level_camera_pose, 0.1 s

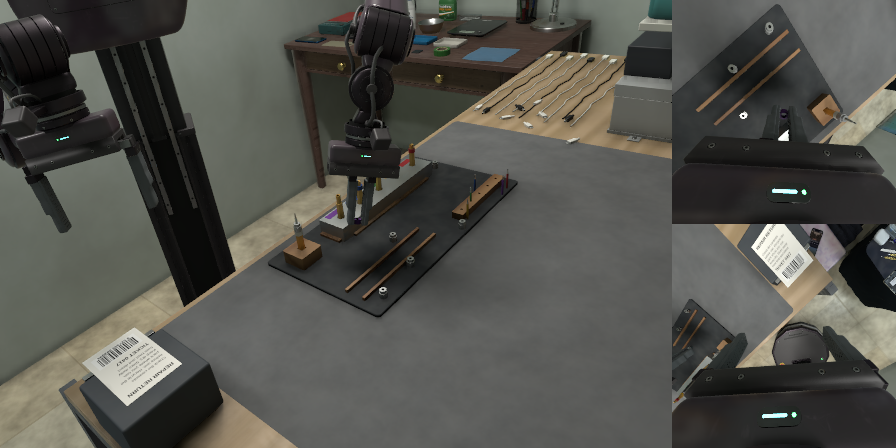R -348 319 594, 12 99 -13, -98 10 -15, 110. L -25 462 736, -21 95 -25, -97 -23 -7, 11. Base. Camera 539, -7 54 84, 99 13 0
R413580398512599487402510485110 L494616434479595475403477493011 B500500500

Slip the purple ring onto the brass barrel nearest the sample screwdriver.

L493613440474592471403476507000
